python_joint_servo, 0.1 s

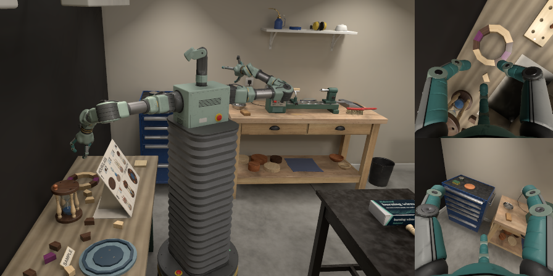R joints 94 114 -65 138 -139 57 -37, 385 -513 587, 96 -19 -19, -24 -92 -29, 142, tips 0 -82 147, 71 41 147, -71 41 147. L joints 74 113 -95 116 -120 57 -64, 273 615 235, 36 14 -92, 52 -85 7, 56, tips 0 36 147, 31 -18 146, -31 -18 146. Torso joints 498. Base. Camera -1510 1017 1014, 76 -53 -37, -56 -83 4
right.servo_j([1.647, 1.992, -1.141, 2.411, -2.425, 0.999, -0.638])
right.gripper.move(0.142)
right.move_thumb(0.000, -0.082, 0.147)
right.move_index(0.071, 0.041, 0.147)
right.move_middle(-0.071, 0.041, 0.147)
left.servo_j([1.292, 1.981, -1.664, 2.024, -2.103, 0.991, -1.117])
left.gripper.move(0.056)
left.move_thumb(0.000, 0.036, 0.147)
left.move_index(0.031, -0.018, 0.146)
left.move_middle(-0.031, -0.018, 0.146)
torso.move(0.498)
base.move(0.000, 0.000, 0.000)

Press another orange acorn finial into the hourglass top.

left.servo_j([1.283, 1.833, -1.684, 2.023, -2.175, 1.012, -0.960])
left.move_thumb(0.000, 0.035, 0.147)
